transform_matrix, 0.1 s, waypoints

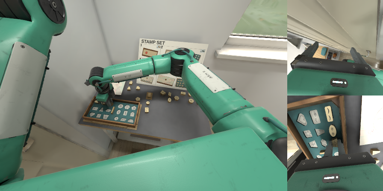R 511 110 37, -1 0 -100, 93 -36 -1, 17. L 238 296 767, -39 76 -52, 68 -15 -72, 110. Base. Head -12 52. Camera 129 -16 559, 60 -13 -79, -21 -98 0
right matrix: 0.363 0.932 -0.012 0.511 0.932 -0.363 0.003 0.110 -0.002 -0.012 -1.000 0.037; gripper: 0.017
left matrix: 0.626 0.678 -0.385 0.238 0.633 -0.153 0.759 0.296 0.455 -0.719 -0.525 0.767; gripper: 0.110
base: 0.000 0.000 0.000
head: -0.215 0.908

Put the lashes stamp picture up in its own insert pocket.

right matrix: 0.369 0.929 -0.008 0.511 0.929 -0.369 0.005 0.110 0.002 -0.009 -1.000 0.036; gripper: 0.027
left matrix: 0.629 0.674 -0.388 0.238 0.635 -0.156 0.757 0.296 0.449 -0.722 -0.526 0.767
head: -0.211 0.908
